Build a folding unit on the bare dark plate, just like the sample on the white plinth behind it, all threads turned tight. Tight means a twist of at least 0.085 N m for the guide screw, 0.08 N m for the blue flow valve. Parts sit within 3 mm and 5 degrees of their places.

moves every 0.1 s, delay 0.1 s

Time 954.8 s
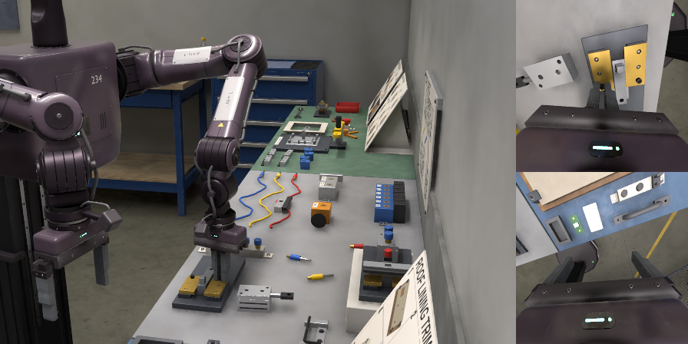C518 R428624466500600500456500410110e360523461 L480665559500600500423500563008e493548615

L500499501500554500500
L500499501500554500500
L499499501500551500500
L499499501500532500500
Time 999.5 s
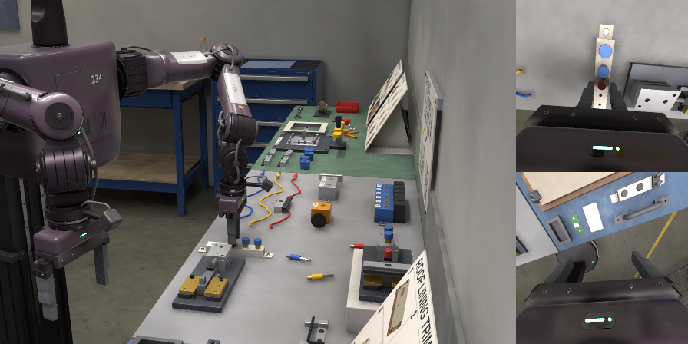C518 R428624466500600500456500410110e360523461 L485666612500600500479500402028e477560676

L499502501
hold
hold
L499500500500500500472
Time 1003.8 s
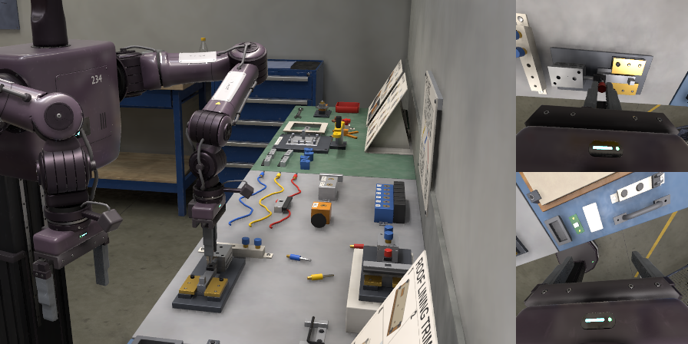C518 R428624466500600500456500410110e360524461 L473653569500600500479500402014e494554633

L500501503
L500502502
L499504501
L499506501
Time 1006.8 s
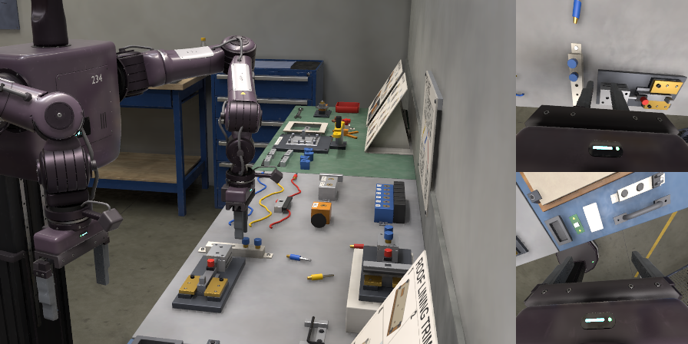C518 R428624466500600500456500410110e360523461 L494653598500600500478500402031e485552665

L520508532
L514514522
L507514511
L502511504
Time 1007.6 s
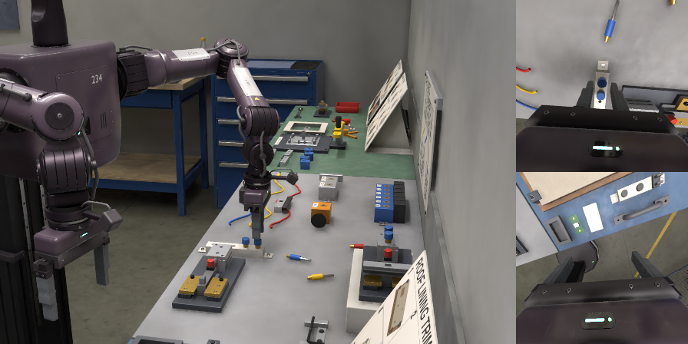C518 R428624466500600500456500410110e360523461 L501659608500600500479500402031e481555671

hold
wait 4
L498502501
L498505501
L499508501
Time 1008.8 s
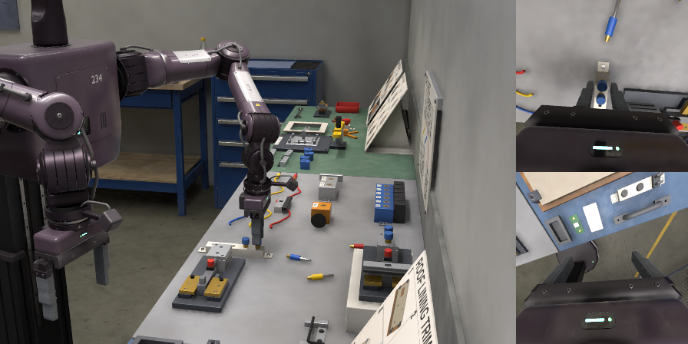C518 R428624466500600500456500410110e360523461 L501664608500600500479500402031e482558670

hold
hold
L499499501500500500469
hold
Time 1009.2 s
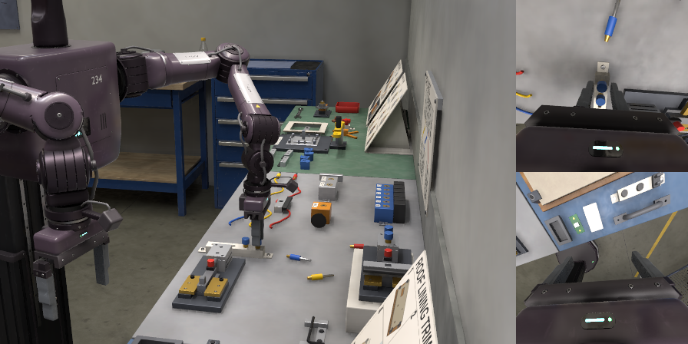C518 R428624466500600500456500410110e360524461 L501664608500600500479500402031e482558670

hold
hold
hold
hold
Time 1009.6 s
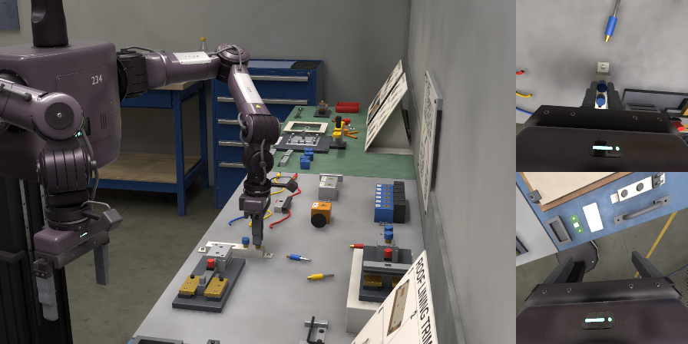C518 R428624466500600500456500410110e360524461 L500664608500600500479500402018e481558670

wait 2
L499494500
L499488500
L499478500
L498471501500497500500
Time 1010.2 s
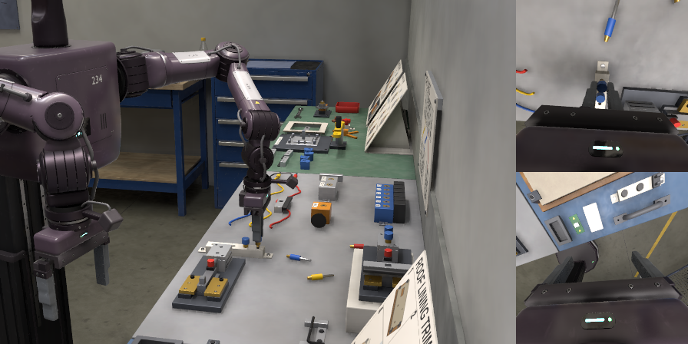C518 R428624466500600500456500410110e360524461 L500660608500600500479500402018e481558671

L495471497500485500500
L490476494500472500500
L488486492501465500500
L488495492501462501500e506498492
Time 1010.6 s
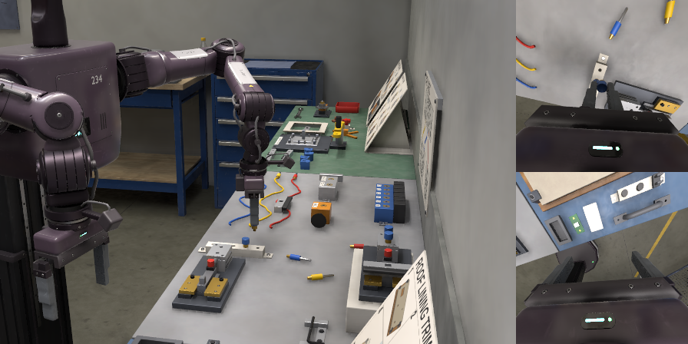C518 R428624466500600500456500410110e360524461 L497649606501600500516500401018e479555673

L487500491500461501500e506498492
L487500491500461500500
L487500492500461500500
L487499492500461500500
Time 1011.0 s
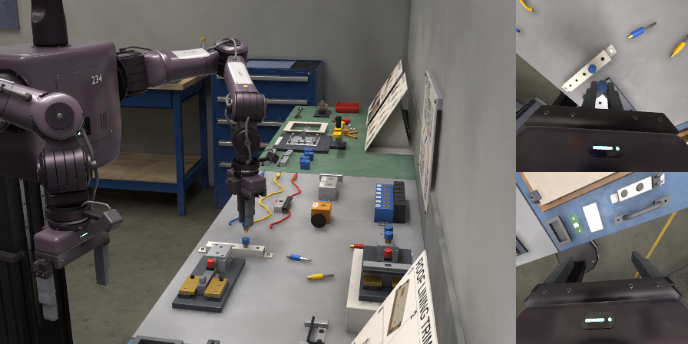C518 R428624466500600500456500410110e360523461 L493649602500600500562500422018e481555671

L487499492500461500500
L487499492500461500500e505500493
L488500492500461500500e506500491
Re504496500 L488500491500460500500e506502491
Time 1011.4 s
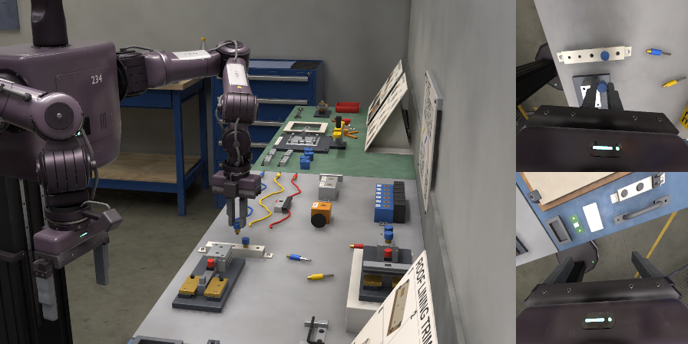C518 R428624466500600500456500410110e360523461 L487649598500600500597500478018e483556667

L487500491500460500500e506499490
L487499492500461500500e506495489
L487499492500462500500e506496490
L488500493500464500500e505501491
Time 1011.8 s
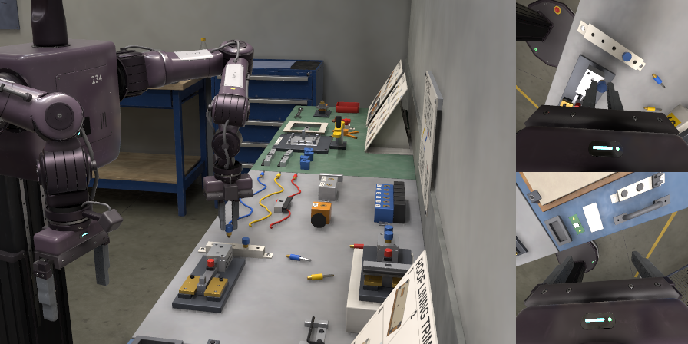C518 R428624466500600500456500410110e360523461 L481649594500600500593500536018e486555663

L490502494500470500500e505502491
L492504496500476500500
L495507498499485500500
L497509500499494500500
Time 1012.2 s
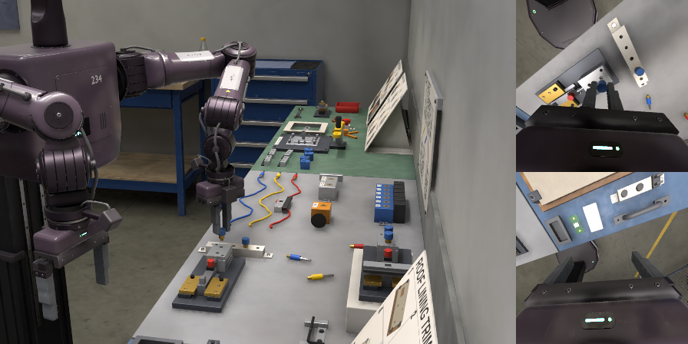C518 R428624466500600500456500410110e360523461 L478651592500600500574500567018e487557660

L499505501
L499501501500500500500
hold
hold
hold
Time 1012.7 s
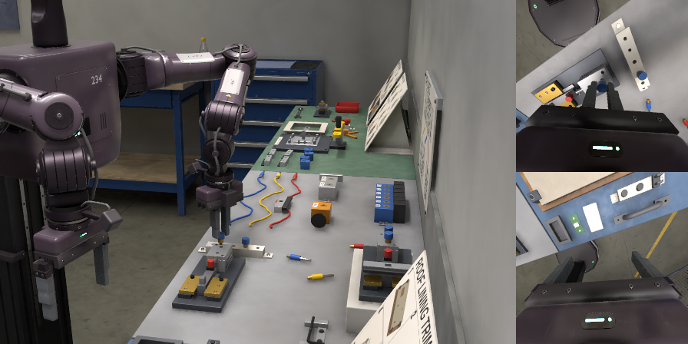C518 R428624466500600500456500410110e360523461 L478652592500600500573500568018e487558660

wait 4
L500500500
hold
L500502501
L500503501
L499504501
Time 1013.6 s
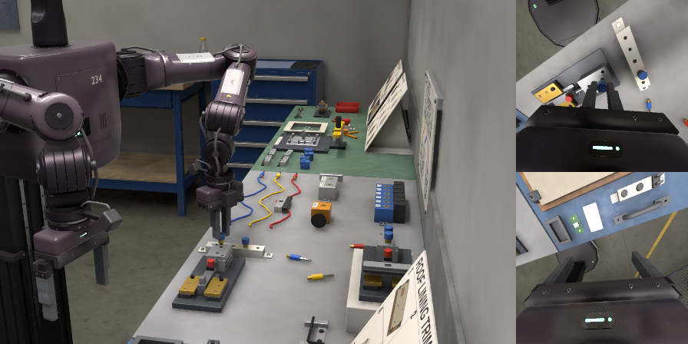C518 R428624466500600500456500410110e360523461 L478653592500600500573500568018e487558660

L499505501
L499504501
L499502500
L500501500
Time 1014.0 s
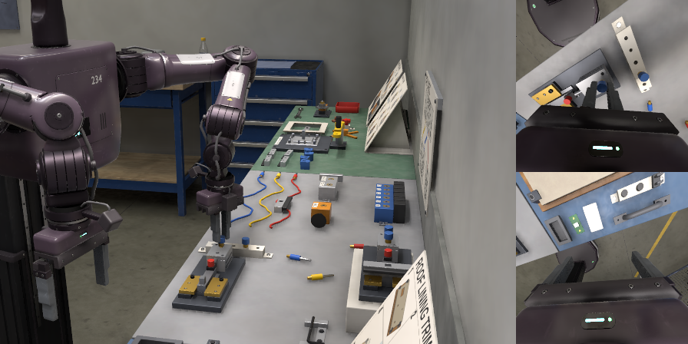C518 R428624466500600500456500410110e360523461 L478655592500600500573500568018e488559660

hold
hold
L500501500500507500500
L500502500500517500500
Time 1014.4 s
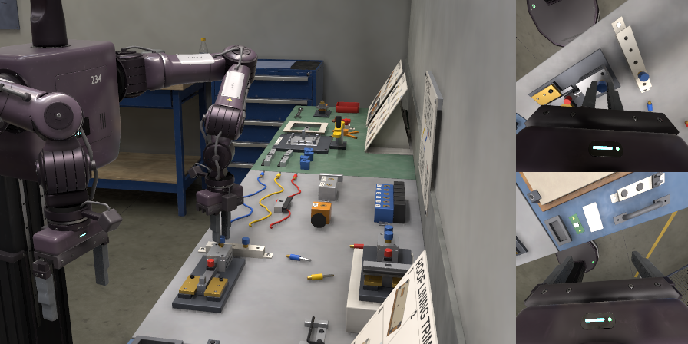C518 R428624466500600500456500410110e360523461 L478655592500600500576500565018e488559659

L500502500500533500500
L500502500500546500500e502496496
L500502500500552500500
L500502500500553500500e502494496
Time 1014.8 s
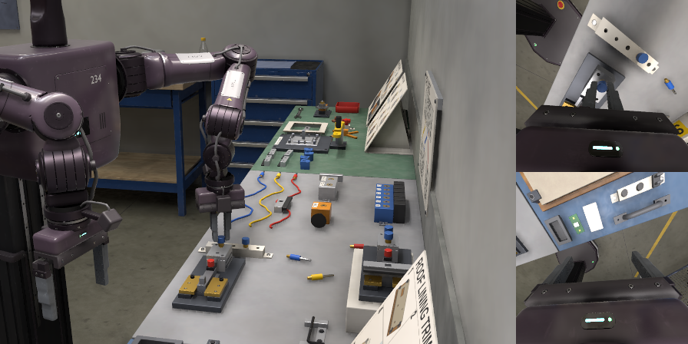C518 R428624466500600500456500410110e360523461 L478655592500600500598500518018e488558659

L500502500499553500500
L500501500499553500500
L500501500500553500500e502494495
L500501500500553500500
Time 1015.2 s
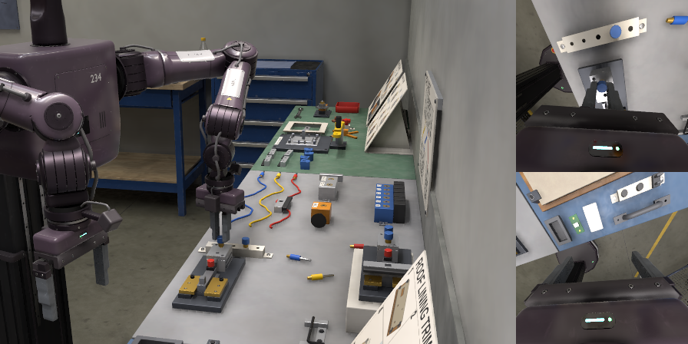C518 R428624466500600500456500410110e361523461 L478655592500600500576500434018e488555658

L500501500499553500500
L500501500499554500500e501493495
L500501500500554500500
L500501500500553499500
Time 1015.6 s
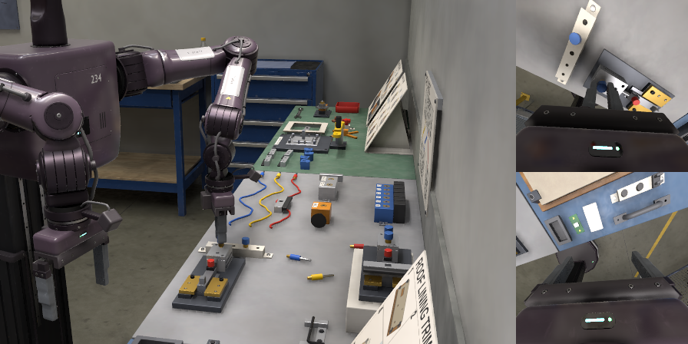C518 R428624466500600500456500410110e360523461 L478655592500600500515500401018e489553657

L500501500499553500500
L500501500499553500500
L500501500499553500500e500502500
L500501500499554500500
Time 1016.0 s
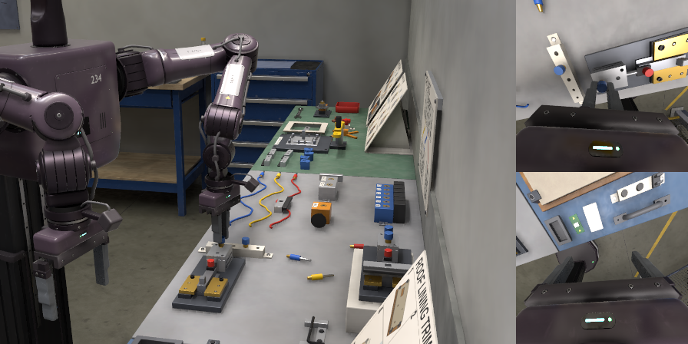C518 R428624466500600500456500410110e360523461 L478655592500600500440500420018e489551656

L500501500499553500500
L500501500499553500500
L500501500499553500500e500503499
L500501500500553500500
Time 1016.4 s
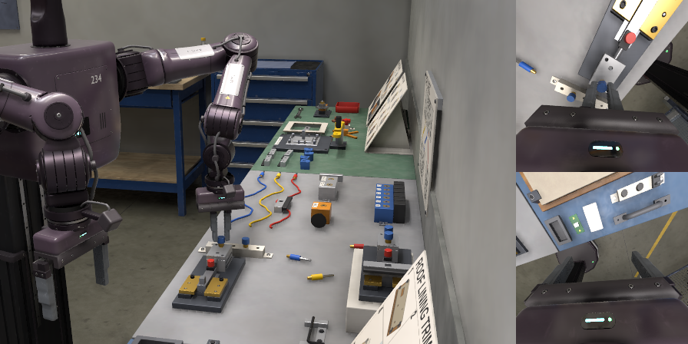C518 R428624466500600500456500410110e360523461 L478655592500600500400500498018e489551656

L500501500499553500500
L500501500499553500500
L500501500500553500500e500506502
L500501500500554500500
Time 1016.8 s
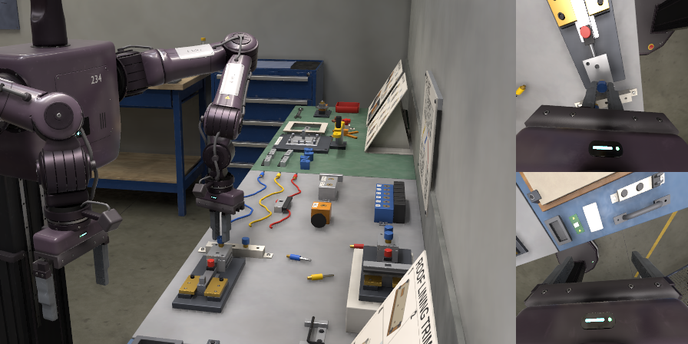C518 R428624466500600500456500410110e360523461 L478655592500600500422500563018e489550656

L500501500500553500500
L500501500500550500500
L500501500500531500500
L500501500500511500500
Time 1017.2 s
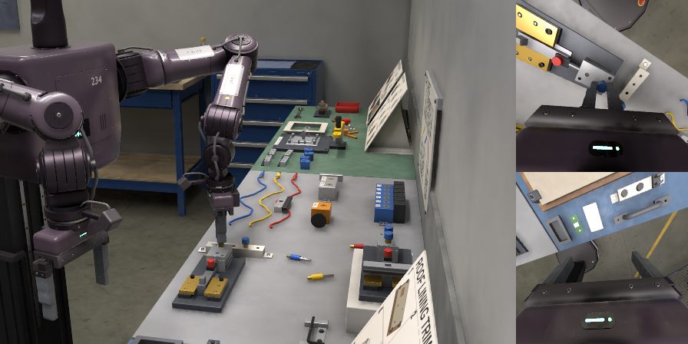C518 R428624466500600500456500410110e360524461 L478655592500600500488500599018e489551656

hold
hold
L500501500500500500510
L500501500500500500505
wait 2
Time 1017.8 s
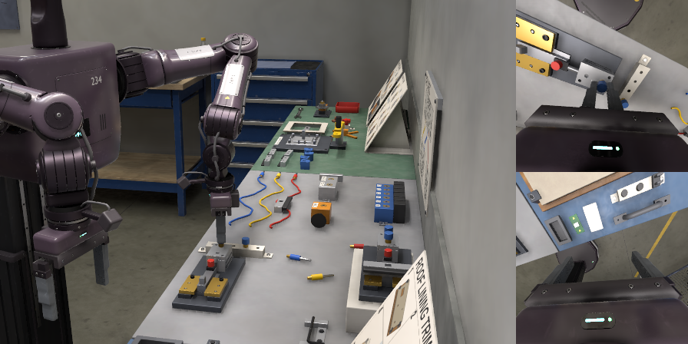C518 R428624466500600500456500410110e360524461 L478655592500600500489500599018e489551656

L499500501500496500500e501498498
L499499501500477500500
L499499501500456500500
L499500501500447500500
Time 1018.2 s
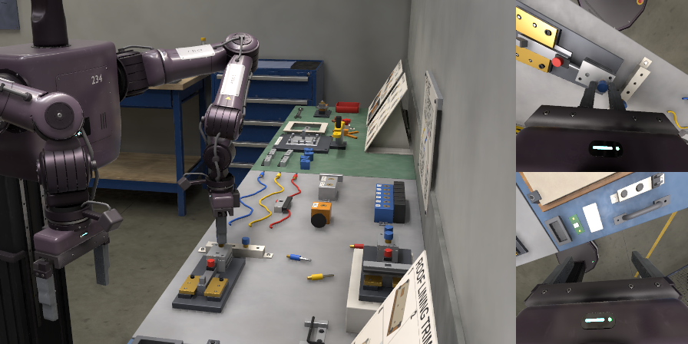C518 R428624466500600500456500410110e360523461 L478655592500600500466500594023e489552656

L499500502500446500500e500504501
Re502501499 L499500501500445500500
L499500501500445499500
L499499501500445499500
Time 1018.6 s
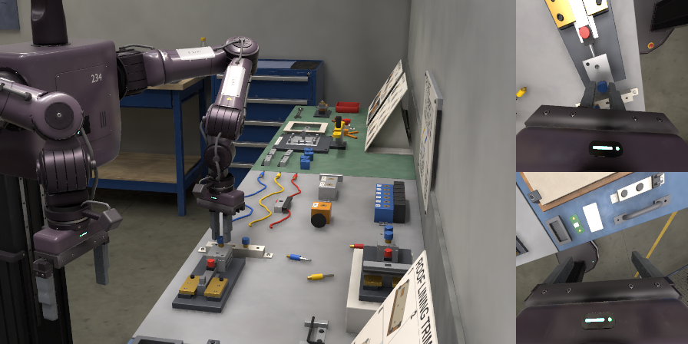C518 R428624466500600500456500410110e360524461 L478656592500600500407500538023e489554657

L499499501500445500500e500503500
L499500501500446500500
L500499500500446500500
L499500501500445500500
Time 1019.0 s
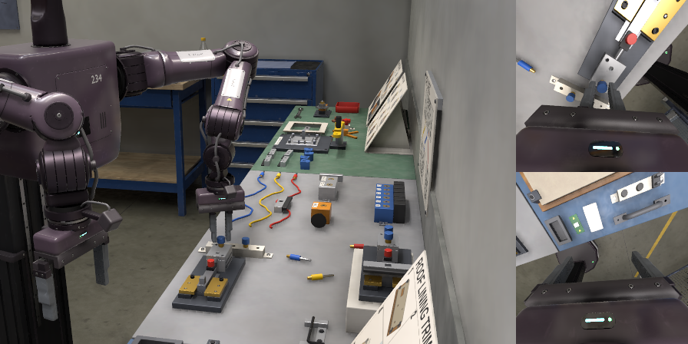C518 R428624466500600500456500410110e360524461 L478655592500600500410500457023e488557658

L499500501500445500500
L499500501500445500500e500504500
L500499501500445499500
L499499501500445500500
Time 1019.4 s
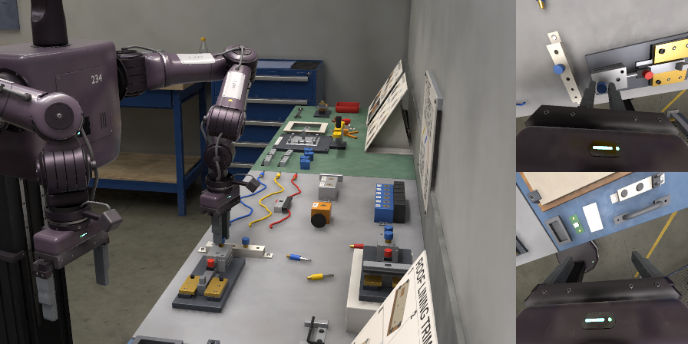C518 R428624466500600500456500410110e360524461 L478655592500600500471500404023e488559659

L499500501500446500500e500504500
L500500501500446500500
L499500501500445500500
L499500501500445500500e500503499
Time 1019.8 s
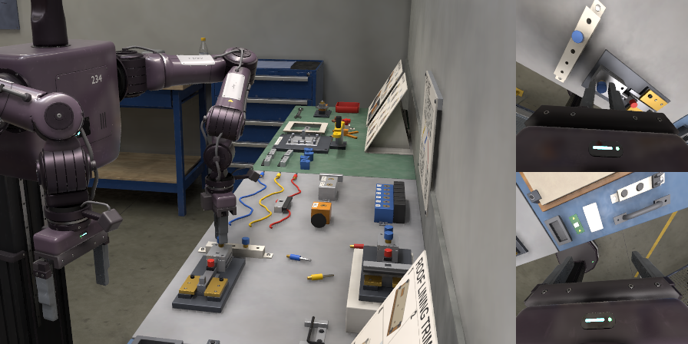C518 R428624466500600500456500410110e360524461 L478655592500600500542500409023e487560660

L499499500500446500500
L499499500500446500500e501500497
L499500501500445500500e502495498
L499499501500445500500
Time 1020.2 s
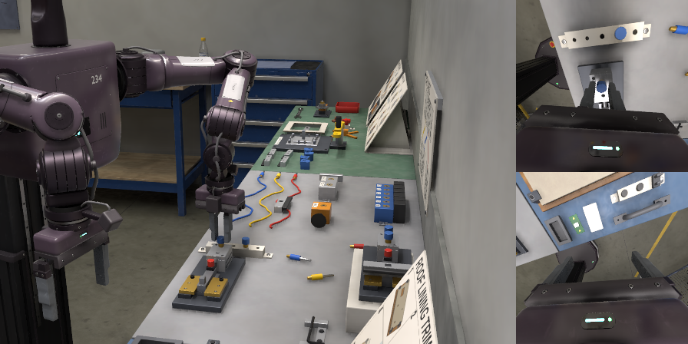C518 R428624466500600500456500410110e360524461 L478655592500600500595500470023e487561660

L499499501500448500500
L499499501500460500500
L500498501500475500500
L499498501500489500500
